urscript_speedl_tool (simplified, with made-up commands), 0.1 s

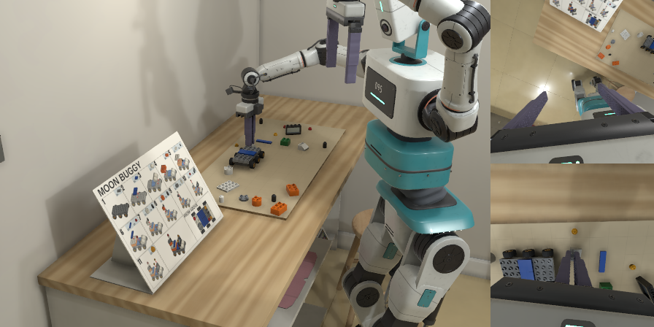R 19 883 2107, 0 100 0, 52 0 85, 9. L 230 393 1387, 0 100 0, -19 0 98, 128. Base. Camera 923, 0 42 91, 100 0 0

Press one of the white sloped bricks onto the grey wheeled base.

right: speedl(in_tool([-0.005, -0.008, -0.090, 0.00, 0.00, 0.00]), a=5)
right: rq_move(241)
left: speedl(in_tool([0.000, 0.000, 0.000, 0.00, 0.00, 0.00]), a=5)
left: rq_move(0)
set_base([0.000, 0.000, 0.00])
